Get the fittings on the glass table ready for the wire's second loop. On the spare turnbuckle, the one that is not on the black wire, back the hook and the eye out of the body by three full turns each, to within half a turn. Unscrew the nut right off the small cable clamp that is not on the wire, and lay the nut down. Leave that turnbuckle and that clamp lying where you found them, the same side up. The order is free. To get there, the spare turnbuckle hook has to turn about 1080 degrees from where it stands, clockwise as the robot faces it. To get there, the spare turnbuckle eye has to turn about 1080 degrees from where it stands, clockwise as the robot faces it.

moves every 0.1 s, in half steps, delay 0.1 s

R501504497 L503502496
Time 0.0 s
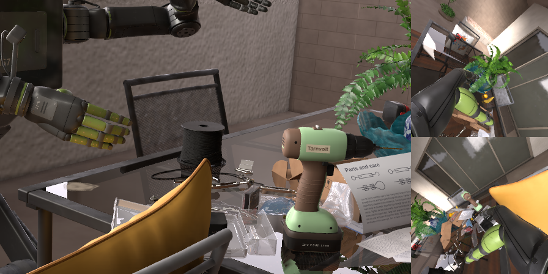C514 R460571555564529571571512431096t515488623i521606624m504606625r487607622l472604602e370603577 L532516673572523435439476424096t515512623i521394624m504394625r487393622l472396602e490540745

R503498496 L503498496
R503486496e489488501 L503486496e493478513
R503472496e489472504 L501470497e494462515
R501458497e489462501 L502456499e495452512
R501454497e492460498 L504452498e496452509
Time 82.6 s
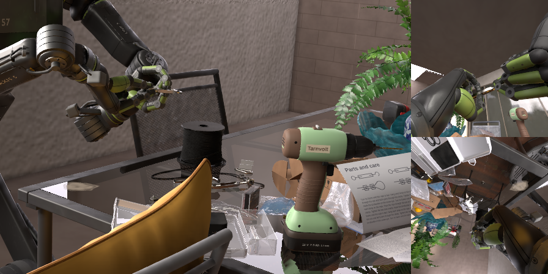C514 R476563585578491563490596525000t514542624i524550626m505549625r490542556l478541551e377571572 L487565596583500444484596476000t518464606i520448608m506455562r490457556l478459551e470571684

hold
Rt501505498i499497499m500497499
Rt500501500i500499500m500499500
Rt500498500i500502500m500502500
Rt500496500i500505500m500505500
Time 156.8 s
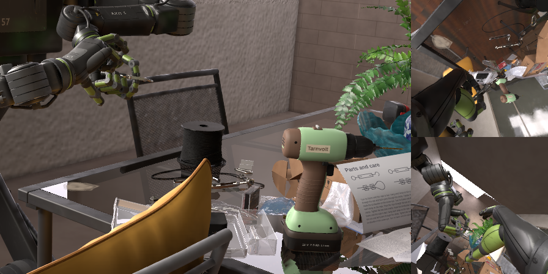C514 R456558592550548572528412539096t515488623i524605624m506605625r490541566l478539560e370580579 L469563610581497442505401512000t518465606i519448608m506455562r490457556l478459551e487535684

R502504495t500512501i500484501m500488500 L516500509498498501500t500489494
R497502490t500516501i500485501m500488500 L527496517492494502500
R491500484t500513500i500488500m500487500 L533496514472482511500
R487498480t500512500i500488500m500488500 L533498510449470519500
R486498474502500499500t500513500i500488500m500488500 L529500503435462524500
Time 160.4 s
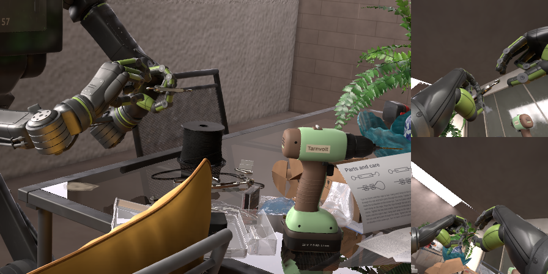C514 R473563585571520568515402513024t515527624i523566625m506566625r490540566l479539560e382583589 L489564598580490441498598481000t518465606i519448608m506455562r490457556l478459551e468577692

R519508510
R515508508
R511508503
R507506501
R506504499
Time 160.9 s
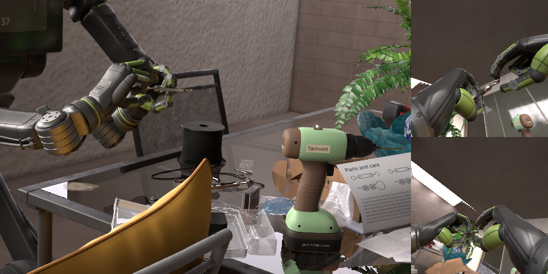C514 R476563588571520568515402513024t515527624i523566625m506566625r490540566l479539560e383583591 L489564598580490441498598481000t518465606i519448608m506455562r490457556l478459551e468577692

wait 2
R505506497t500506500i500495500m500495500
hold
Ri500495500m500495500
Rt500505500i500495500m500495500
Rt500504500i500495500m500495500
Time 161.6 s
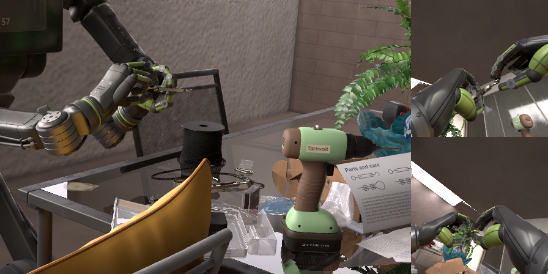C514 R476563588571520568515402513013t515533624i524561625m506561625r490540566l479539560e384583591 L489564598580490441498598481000t518465606i519448608m506455562r490457556l478459551e468577692

Rt500504500i500495500m500495500
Rt500505500i500494500m500495500
Rt500505500i500494500m500495500
Rt500505500i500495500m500495500
Rt500503499i500498499m500498499
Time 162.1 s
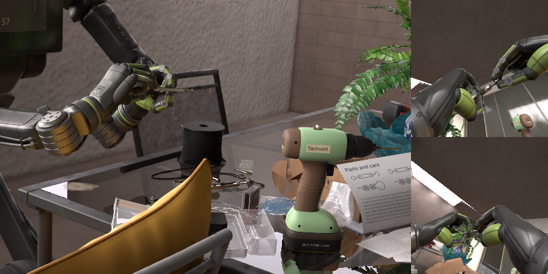C514 R476563588571520568515402513000t515539625i524553626m506554626r490540566l479539560e384583591 L489564598580490441498598481000t518465606i519448608m506455562r490457556l478459551e468577692

Rt501509496i499496497m500497497r500500498l500500498
Rt501515494i498494497m499495497r500500497
Rt501515494i498493497m499494497l501500497
Rt502513495i498491497r500500497
Rt502504499i498494498m500500499r500500497l501501497
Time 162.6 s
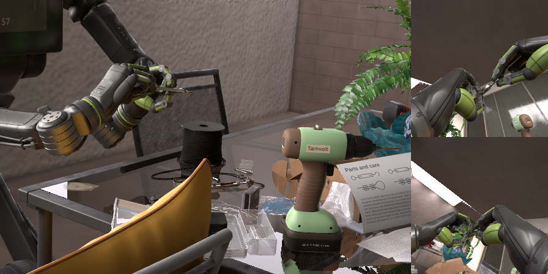C514 R476563588571520568515402513000t514544623i524553625m505550623r490540563l479539557e384583591 L489564598580490441498598481000t518465606i519448608m506455562r490457556l478459551e468577692

Rt502506498i498493497m500499499
Rt502508497i498492497m500497499r500500497l500500498
Rt501505498i499496498m500499500l500500498
Rt501507497i498495498m500498499r500501497l500500498
Rt501509496i498494497l500501498
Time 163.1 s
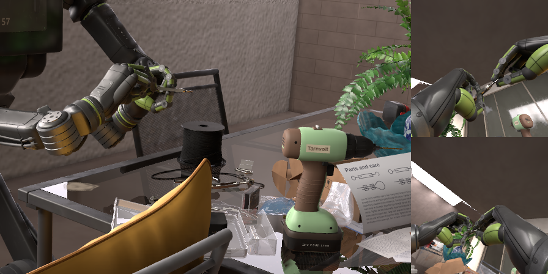C514 R476563588571520568515402513000t515543623i524552625m505550624r490540559l479540554e384583591 L489564598580490441498598481000t518465606i519448608m506455562r490457556l478459551e468577692

Rt502512495i498493497m500497498r500501498l500501498
Rt502514495i498492497m500496498r500501498
R503504496505502504500t502515493i498491496m500495497l500501499
R503504496511504512500t502515493i498490496m500494497r499501499e465524507
R503504496523506522500t502515493i497489496r499502499
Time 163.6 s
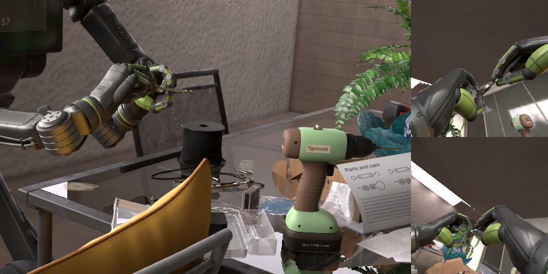C514 R476563588571520567518402510000t515545622i524553625m506550623r490542556l478541551e382584591 L489564598580490441498598481000t518465606i519448608m506455562r490457556l478459551e468577692

R502504495536510533500e431532503
R502504495545512541500i497490496
R501504497550514546500
R501504497546514543500
R503504496538512536500
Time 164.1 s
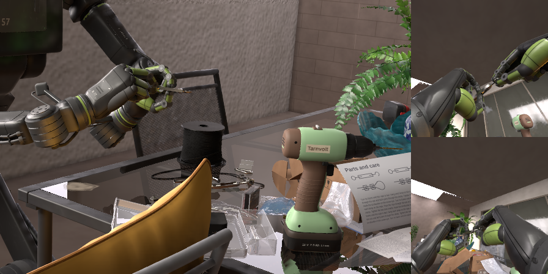C514 R476564588571520568549417474000t515545622i524552625m506550623r490543556l478542551e368590591 L489564598580490441498598481000t518465606i519448608m506455562r490457556l478459551e468577692

R503504496526508522500
R502502495512504509500
hold
R503504496
hold
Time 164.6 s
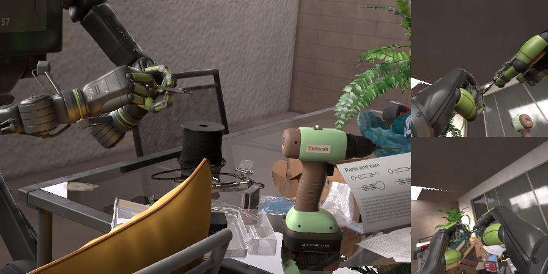C514 R476563588571520568558430460000t515545622i524552625m506550623r490543556l478542551e364590589 L489564598580490441498598481000t518465606i519448608m506455562r490457556l478459551e468577692

Lt500494497i501506496
Lt501500500i500501500
Lt500502500i500498500
Lt500504500i500495500
Rt501509497i498494498m500497499 Lt498510500i498486500m500500502r500501502l500501501
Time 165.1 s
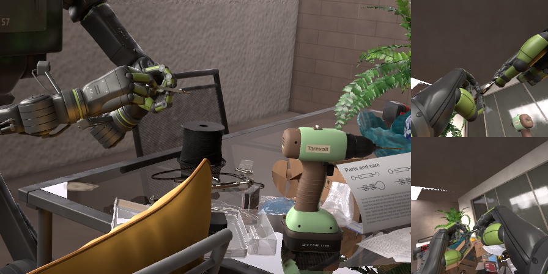C514 R476563588571520567558430459000t515545622i524551625m506550623r490543556l478542551e364590589 L489564598580490441498598481002t519467606i519446608m506455562r490457556l478459551e468577692

Rt501504499i499497499m500499500 Lt498512499i498484500m500502507r501504503l501503503
Lt498513499i498489500m500502507r500501505l501502505
Rt501505498i499495498 Lt499508500m500501508r500501504
Rt501507497i499494498m500498499 Lt500501500m500500505r500499505
Rt502509496i498493497m500497498 Lm500500504r500501505l500500502
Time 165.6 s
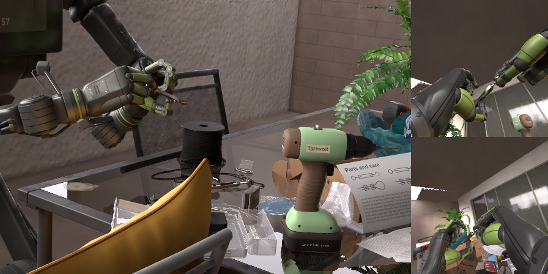C514 R476563588571520567558430459000t515545623i524552625m506549624r490543556l478542551e364590589 L489564598580490441498598481023t516482606i517431608m506457572r490459562l479461556e468577692

Lt500497500
Rt501509496 Lr500500502l500500502
Lr500500501
Ll501500502
hold
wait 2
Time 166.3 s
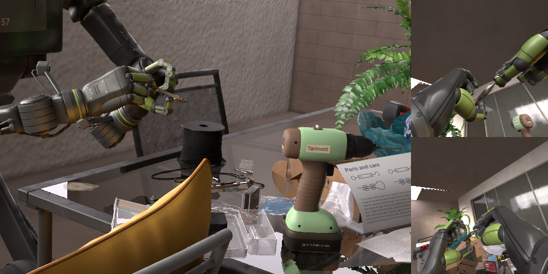C514 R476563588571520567558430459000t516545622i523553625m506549623r490543556l478542551e364590589 L489564598580490441498598481020t516479606i517431608m506457574r490460566l479461559e468577692

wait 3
L504504498502500504500
L504504498507500508500
L504504498516500516500
L504504498526498527500
L504502498534498534500
L503500496542498539500e515492524
